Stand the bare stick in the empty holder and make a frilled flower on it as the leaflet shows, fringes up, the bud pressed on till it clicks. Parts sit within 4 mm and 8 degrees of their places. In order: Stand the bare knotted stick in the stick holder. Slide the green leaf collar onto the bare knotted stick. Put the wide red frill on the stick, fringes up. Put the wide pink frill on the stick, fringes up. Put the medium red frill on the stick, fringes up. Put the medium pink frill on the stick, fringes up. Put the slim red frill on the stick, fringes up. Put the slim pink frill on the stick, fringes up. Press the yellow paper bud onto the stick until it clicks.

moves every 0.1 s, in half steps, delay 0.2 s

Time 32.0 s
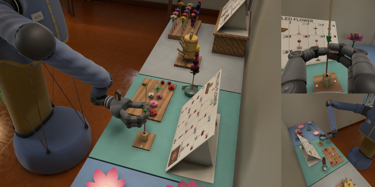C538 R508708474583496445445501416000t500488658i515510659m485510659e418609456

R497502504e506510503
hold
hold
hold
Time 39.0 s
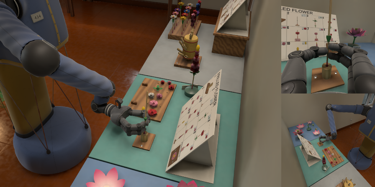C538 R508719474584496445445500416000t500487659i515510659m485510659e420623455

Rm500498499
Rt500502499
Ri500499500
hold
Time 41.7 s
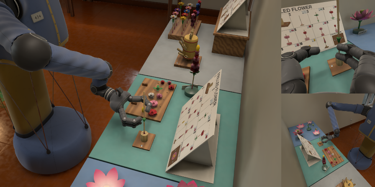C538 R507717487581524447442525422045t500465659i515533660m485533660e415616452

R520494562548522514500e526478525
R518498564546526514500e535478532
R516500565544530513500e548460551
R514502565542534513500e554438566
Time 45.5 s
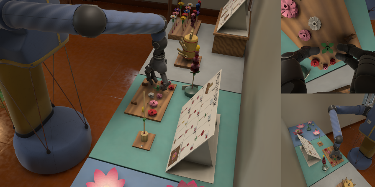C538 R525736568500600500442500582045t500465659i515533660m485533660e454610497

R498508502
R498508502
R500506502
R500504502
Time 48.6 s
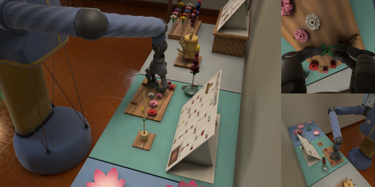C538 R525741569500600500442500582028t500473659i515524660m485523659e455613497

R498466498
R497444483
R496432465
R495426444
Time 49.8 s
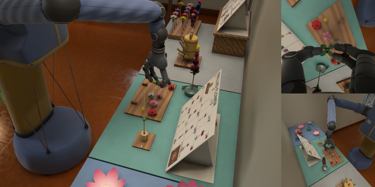C538 R521707536500600501440499580028t500473659i515524660m485523659e436588480

R487436417
R487436417498498502500
R485436418
R487436421500498500500e459470479
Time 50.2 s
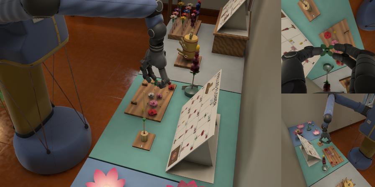C538 R518694517500600500439500579028t500473659i515524660m485523659e424580471

R485436418e459454491
R485438417498498500500e461446502
R483442416e464460498
R485450420t500504498m500499501e469478491
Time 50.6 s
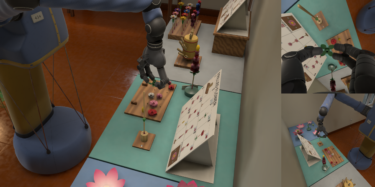C538 R514681498500600501438499579028t500473659i515524660m485523659e413571467

R484462426
R485478445
R487488465
R494494487
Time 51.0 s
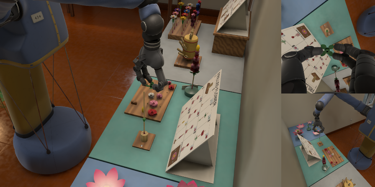C538 R511672481501600501438500578028t500474658i515525660m485524660e404565465

hold
R499496504
hold
hold
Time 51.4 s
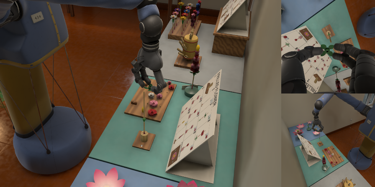C538 R510671478500600500438500578028t500474658i515525660m485524660e402564463

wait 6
R498498502
R494498501502498502500
R490496500
R488496500502500502500
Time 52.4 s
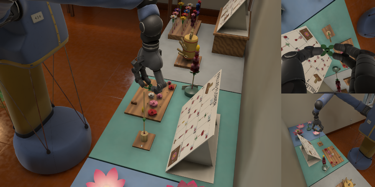C538 R510671478500600500438500578028t500474658i515525660m485524660e402564463

R488498498
R490498498504500503500
R490498500
R490498500504500503500
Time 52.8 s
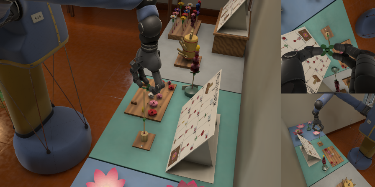C538 R508671477499600502437498578028t500474658i515525660m485524660e401565463

R488496500
R488498500502500500500
R490500500502500500500
R492502501
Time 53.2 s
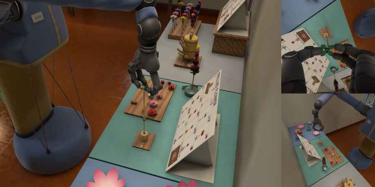C538 R506671477497600504437495578028t500474658i515525660m485524660e400565462

R494502501
R495504503
R497504504
R500506502
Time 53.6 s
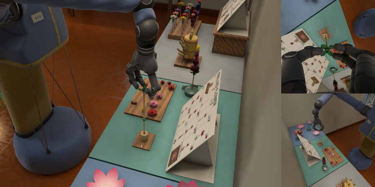C538 R504672476497600505437494578028t500474658i515525660m485524660e399566460

R500506502
R499506504
R497502504
hold
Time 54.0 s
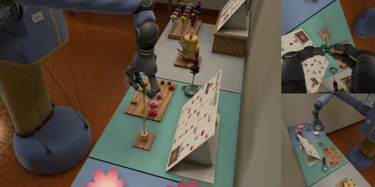C538 R504674476497600505437494578028t500474658i515525660m485524660e399567460

hold
hold
R500516502e510510500
R502536502e515520496
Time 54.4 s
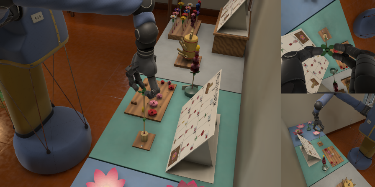C538 R504675476497600505437494578028t500474658i515525660m485524660e399567459

R504558501e518534491
R505572497e520544487
R505576497e520546487
R504568499
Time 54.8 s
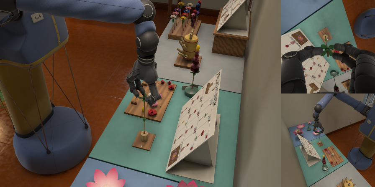C538 R505685476496600505437494578028t500474658i515525660m485524660e401570459

R502548500
R500528502t500502499m500499499
R499512504t500501500i500499500m500499500
Rt500499500i500501500m500501500
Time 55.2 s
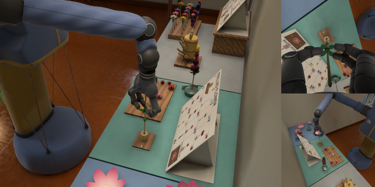C538 R506698475496600505437494578028t500474658i515525660m485524660e404578456

Rt500498500i500503500m500503500
Rt500496500i500504500m500504500
Rt500493500i500507500m500509500
Rm500507500
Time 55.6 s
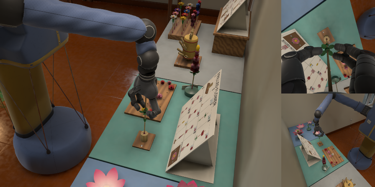C538 R506700475497600505437494578031t500473659i515526660m485525660e405580456

hold
hold
hold
hold
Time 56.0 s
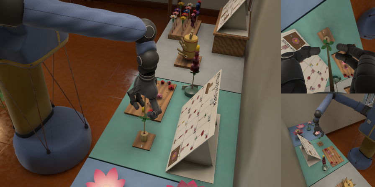C538 R506700475497600505437494578043t500466658i515532660m485532660e405580456

hold
hold
hold
hold
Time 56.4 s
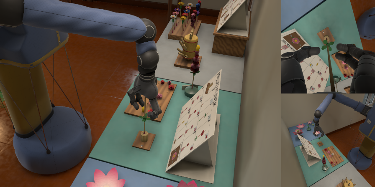C538 R506700475497600505437494578044t500466658i515532660m485533660e405580456

hold
R500490502t500498502
R500482502t500499500i500501500
R499480504
R497482504
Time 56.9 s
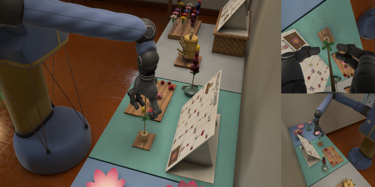C538 R506699475497600505437494578044t500466659i515532660m485533660e404579456

hold
R500494502
hold
hold
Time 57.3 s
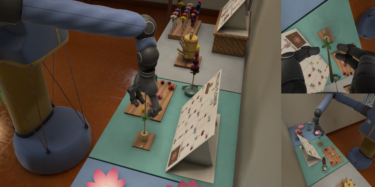C538 R506696475497600505437494578045t500465659i515533660m485533660e404578456

Rm500501500
Rt500494507i500507506m500507506
Rt500481515i500524516m500525516
Rt500456519i500544518m500544518
Rt500456512i500548510m500548510
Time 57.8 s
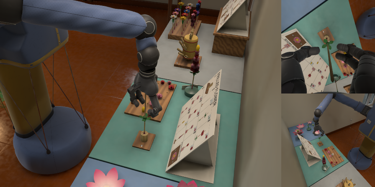C538 R506696475497600505437494578048t500464660i515534662m485534662e404578456

Rt500464502i500532502m500532502
Rt500482498i500515499m500515499
Rt500492498
hold
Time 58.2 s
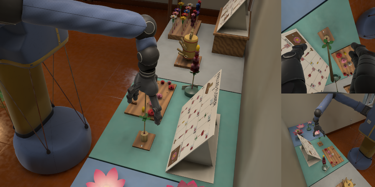C538 R506696475497600505437494578147t500416678i515586678m485586679e404578456

R497498504t500504500i500495500m500495500
R500502510498494502500t500512500i500488500m500488500
R503506519494484501500t500512500i500489500m500489500
R505508529489474502500t500510499i500489499m500490499
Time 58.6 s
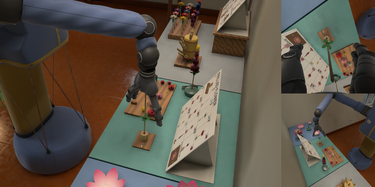C538 R506696475497600505437494578152t500409677i515590678m485590678e404578456

R506508537485464504500t500507499i500489499m500490499e542482541
R505508541483456503500t500506500i500489500m500489500e546476550
R504508539481452505500t500506500i500488500m500488500
R504510539481452503500t500507500i500487500m500488500
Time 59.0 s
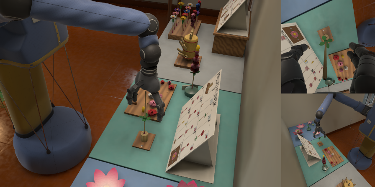C538 R507699480495600498424498565128t500423676i515573678m485574678e410575462

R503514541481450503500t500507500i500488500m500488500
R503516541481450505500t500508500i500488500m500488500
R505518543479450505500t500508500i500488500m500488500e540512529
R507524546479450503500t500509500i500488500m500488500
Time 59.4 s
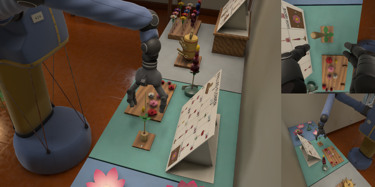C538 R508702488496598482406502533105t500432677i515558678m485560678e418570472

R505528545481450503500t500509500i500488500m500488500
R506530548481452503500t500510500i500488500m500488500
R508532548479452505500t500510500i500489500m500488500
R510536550479450505500t500511500i500495500m500495500e545516544
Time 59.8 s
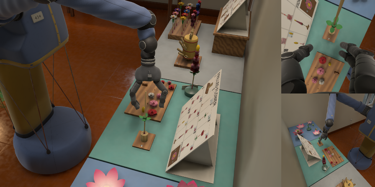C538 R510707497502594467400500495081t500442677i515544678m485545678e427570480

R512536549481452503500t500512500i500495500m500495500e539538523
R510538548481450503500t500512500m500497500e539540523
R511538544481452503500t500503500i500499500m500499500
R513536545481454503500t500506499i500493499m500493499
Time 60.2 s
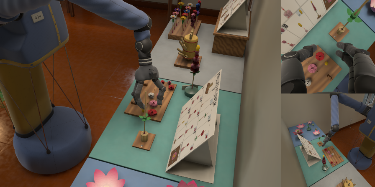C538 R513715507513589456409493459058t500455677i515535678m485536678e436573489

R512534540485462504500t500504500i500499500m500499500e529536519
R507532530492476501500t500507499i500496499m500495499e520554491
R504528515496490499500t500515497i500491498m500490498e514550486
R501514506t500501500i500503500m500502500
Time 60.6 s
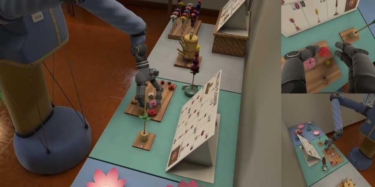C538 R516723514525584452426484435048t500461676i515531678m485532678e443579496

hold
R499496504
Ri500503501
hold
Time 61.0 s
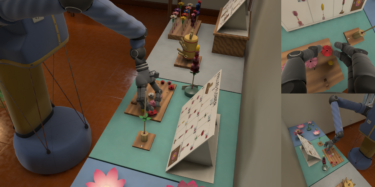C538 R517728517528583451431482430039t500468676i515530677m485530677e445584495

hold
hold
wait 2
R498508498
R497518495
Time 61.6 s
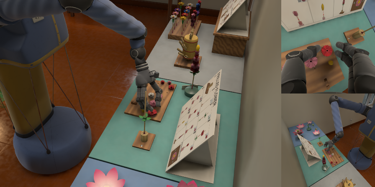C538 R517728517528583451431482430045t500466676i515533678m485533678e445584495

R496524497
R498522500
R500518502
R500510502
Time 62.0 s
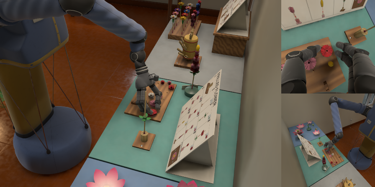C538 R516732516528583451431482430045t500466676i515533678m485533678e446587494

hold
hold
R500498502t500503500i500496500m500497500
Rt500504500i500495500m500496500
Rt500504500i500495500
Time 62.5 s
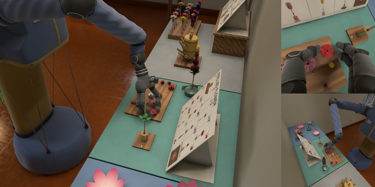C538 R517734516528583451431482430045t500466676i515533678m485533678e447589494

Rt500504500i500495500m500496500
Rt500501500i500499500m500500501
Rt500503499i500498499m500498499
Rt500505499i500498499m500496499
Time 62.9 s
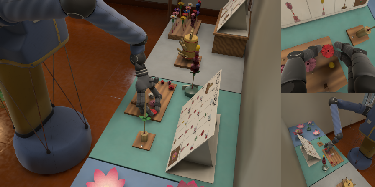C538 R517735516528583451431482430037t500469676i515528678m485530678e447590494

Rt500504499
Rt500505499i500497499m500494499
hold
Ri500498500
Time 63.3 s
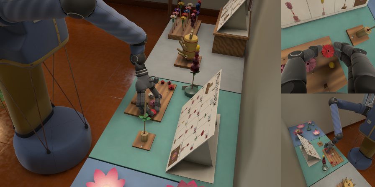C538 R517735516528583451431482430035t500471676i515526677m485530678e447590494

hold
Ri500499500
R498496502m500493499
R498482502
R498464502
R495440493
R489422482500498500500e461446477
